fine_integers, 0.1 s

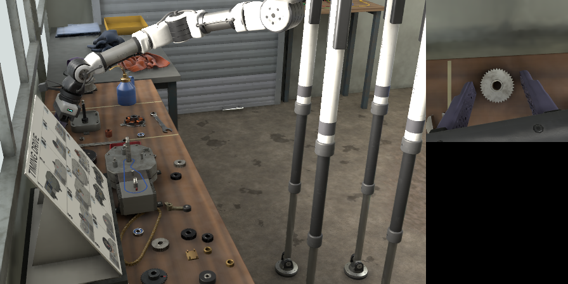R 955 17 17, 43 19 -88, 40 -92 0, 60. Base. Camera 491 1485 690, -3 -90 -43, -100 3 0
95487,1722,1722,-28956,-6014,-7260,6043,0,0,0

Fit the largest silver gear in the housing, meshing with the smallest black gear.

95490,1728,1746,-28961,-6019,-7262,2043,-1,0,0
